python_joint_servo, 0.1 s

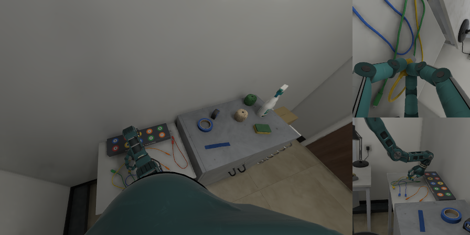R joints -19 26 63 0 -111 -95, 379 203 72, -54 49 -69, -8 79 61, 4, tips 0 -16 151, 0 0 150, -13 8 151. Torso joints 772. Base. Camera 103 -17 860, 59 -14 -79, -23 -97 0
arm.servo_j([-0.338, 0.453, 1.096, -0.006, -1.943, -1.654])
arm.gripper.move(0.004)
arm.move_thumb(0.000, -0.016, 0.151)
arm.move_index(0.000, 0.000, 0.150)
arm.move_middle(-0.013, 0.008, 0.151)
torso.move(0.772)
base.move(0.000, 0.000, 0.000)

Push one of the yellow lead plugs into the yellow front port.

arm.servo_j([-0.301, 0.442, 1.092, 0.075, -1.950, -1.515])
arm.gripper.move(0.000)
arm.move_thumb(0.000, -0.006, 0.147)
arm.move_index(-0.011, -0.006, 0.142)
arm.move_middle(0.000, 0.001, 0.144)
base.move(0.000, 0.000, -0.001)
